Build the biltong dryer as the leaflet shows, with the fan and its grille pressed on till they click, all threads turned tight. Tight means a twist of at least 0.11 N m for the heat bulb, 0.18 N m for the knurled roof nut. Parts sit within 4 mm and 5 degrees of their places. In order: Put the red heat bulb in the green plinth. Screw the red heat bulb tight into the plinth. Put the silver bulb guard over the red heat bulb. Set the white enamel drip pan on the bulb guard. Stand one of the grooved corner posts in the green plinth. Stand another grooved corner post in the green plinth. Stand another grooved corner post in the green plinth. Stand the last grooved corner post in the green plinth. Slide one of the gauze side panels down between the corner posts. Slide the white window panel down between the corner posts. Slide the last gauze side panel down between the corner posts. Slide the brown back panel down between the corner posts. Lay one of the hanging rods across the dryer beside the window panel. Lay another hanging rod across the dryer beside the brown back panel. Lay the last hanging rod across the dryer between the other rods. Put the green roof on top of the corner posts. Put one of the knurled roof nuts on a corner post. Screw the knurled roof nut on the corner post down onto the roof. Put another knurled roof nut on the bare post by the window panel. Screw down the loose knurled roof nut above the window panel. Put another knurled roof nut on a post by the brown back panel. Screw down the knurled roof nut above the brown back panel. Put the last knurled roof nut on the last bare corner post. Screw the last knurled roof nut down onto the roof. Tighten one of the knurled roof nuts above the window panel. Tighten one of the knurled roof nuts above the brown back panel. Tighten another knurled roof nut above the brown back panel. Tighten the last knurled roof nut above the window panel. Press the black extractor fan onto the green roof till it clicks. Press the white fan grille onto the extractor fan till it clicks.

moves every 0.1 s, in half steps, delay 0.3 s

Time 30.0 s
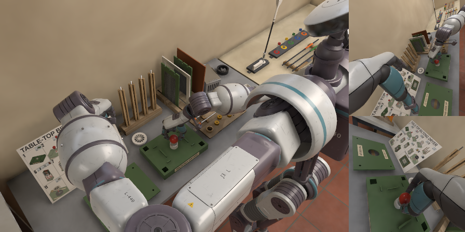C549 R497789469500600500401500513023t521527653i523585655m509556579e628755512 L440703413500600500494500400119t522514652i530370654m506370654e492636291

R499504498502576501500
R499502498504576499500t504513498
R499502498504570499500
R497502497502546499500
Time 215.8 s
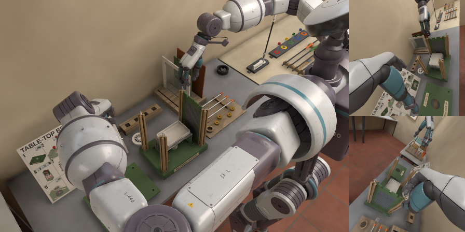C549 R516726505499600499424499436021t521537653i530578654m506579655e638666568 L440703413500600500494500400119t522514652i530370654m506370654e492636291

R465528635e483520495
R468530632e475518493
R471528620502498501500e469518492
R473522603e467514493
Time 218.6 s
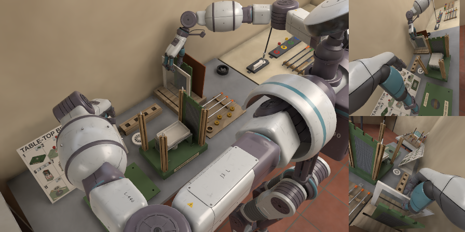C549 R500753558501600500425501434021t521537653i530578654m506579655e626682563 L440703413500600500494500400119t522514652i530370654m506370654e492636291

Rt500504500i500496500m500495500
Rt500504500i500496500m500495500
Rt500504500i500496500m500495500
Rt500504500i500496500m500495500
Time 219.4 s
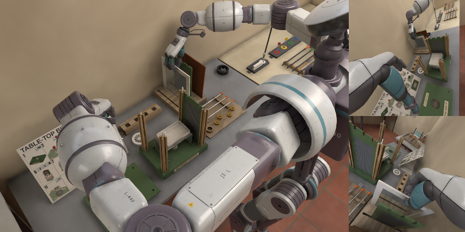C549 R500753558501600500425501434004t521545654i530569655m506568655e626682563 L440703413500600500494500400119t522514652i530370654m506370654e492636291

Rt502521494i499491496m500493498
Rt503525491i499487494m500491496
Ri499486494
Rm501490495
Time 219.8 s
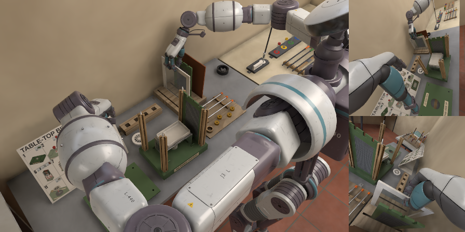C549 R500753558501600500425501434002t521546653i530568654m506568655e626682563 L440703413500600500494500400119t522514652i530370654m506370654e492636291

R500500500
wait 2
R500496500
R500492500
R500480500
R500468500
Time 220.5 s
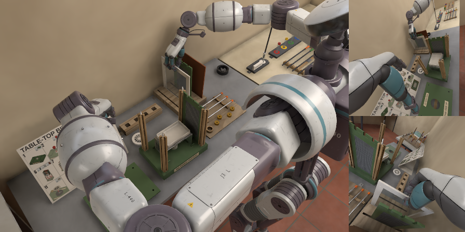C549 R500753558501600500425501434000t521547653i529567654m506568655e626682563 L440703413500600500494500400119t522514652i530370654m506370654e492636291

R500458500
R502450499
R503440497500500500500e506468508
R505430497e508462508
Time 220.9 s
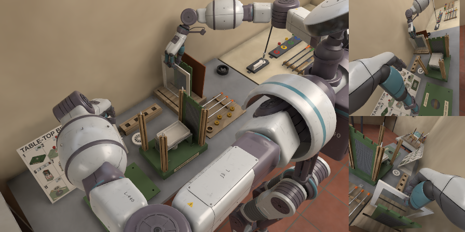C549 R500749558501600500425500434000t521547653i529567654m506568655e626680564 L440703413500600500494500400119t522514652i530370654m506370654e492636291

R507418496e510458509
R510408494t502523491e513456507
R510396492e513450507
R512388493e513446507
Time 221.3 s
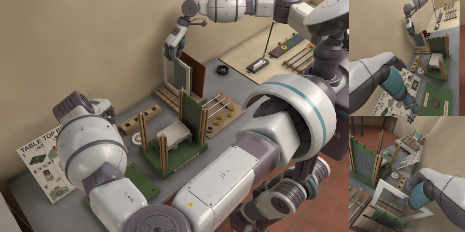C549 R500736558500600500425500434000t521547653i529568654m506567654e628675565 L440703413500600500494500400119t522514652i530370654m506370654e492636291

R513388489e513448507
R513388489e511448505
R511386482500504500500e512446503
R510384478500508500500e514444502
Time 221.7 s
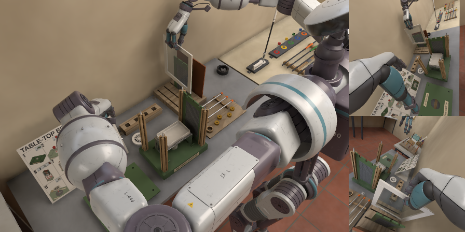C549 R503715556500600500425500434000t521547653i529568654m506567654e631665567 L440703413500600500494500400119t522514652i530370654m506370654e492636291

R512392464500512500500e516444502
R512400455500518500500e518444501
R509410440500524500500e521444499
R506418429500530500500e519442497
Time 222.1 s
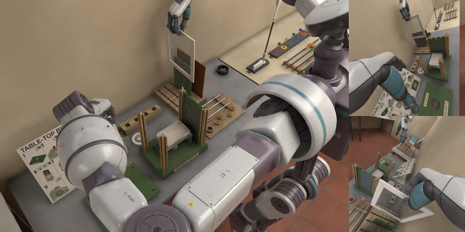C549 R505692552500600501422500437000t521547653i529568654m506567654e634654567 L440703413500600500494500400119t522514652i530370654m506370654e492636291

R505438419500534500500t501522491m501490495e518444494
R504448414502536501500e516444494
R502460412502538501500e508444492
R500474411500540500500e501446490
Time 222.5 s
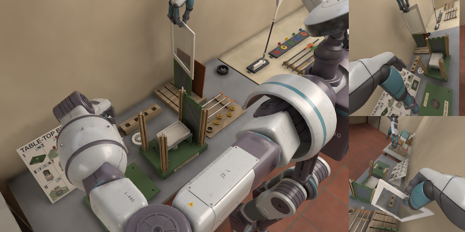C549 R507675540500600501412501452000t521547653i529568654m506567654e638643567 L440703413500600500494500400119t522514652i530370654m506370654e492636292

R498480411501540502500e493444488
R498484411501540502500e484442483
R498494411501540502500e472446482
R498490411501540502500e462442478
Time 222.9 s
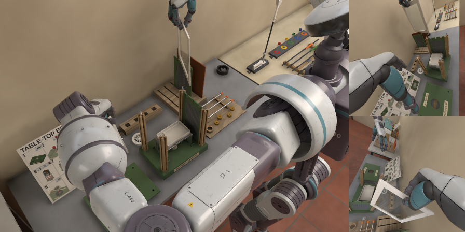C549 R507668522500600502403501477000t521547653i529568654m506567654e639631566 L440703413500600500494500400119t522514652i530370654m506370654e492636292

R498492413502540501500e453442473
R498492413500540500500e444442469
R496488412502540501500e436436461
R498496411502540501500e427438456
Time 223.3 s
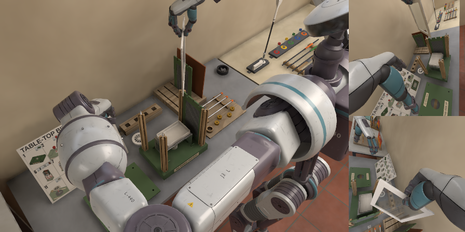C549 R507667504500600503400499505000t521547653i529568654m506567654e634620562 L440703413500600500494500400119t522514652i530370654m506370654e492636292

R497492410502540501500e421434446
R498492411502540501500
R498490411502540501500
R498492411502540501500
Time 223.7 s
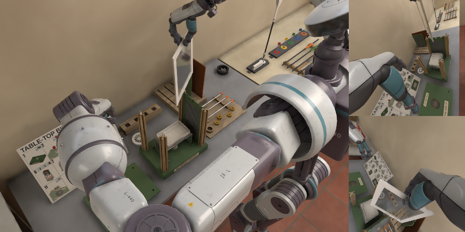C549 R507665486500600503405499532000t521547653i529568654m506567654e621607554 L440703413500600500494500400119t522514652i530370654m506370654e492636291

R497494415502540501500
R496492418502538501500e423446416
R496496427502532501500e432456420
R498502437502526501500e442466429
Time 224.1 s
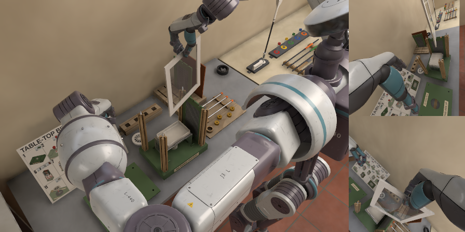C549 R507664468500600504418498557000t521547653i529568654m506567654e604596541 L440703413500600500494500400119t522514652i530370654m506370654e492636292

R499512454502520501500
R501520471500514500500
R500522485t500522492
R501524496501502498500
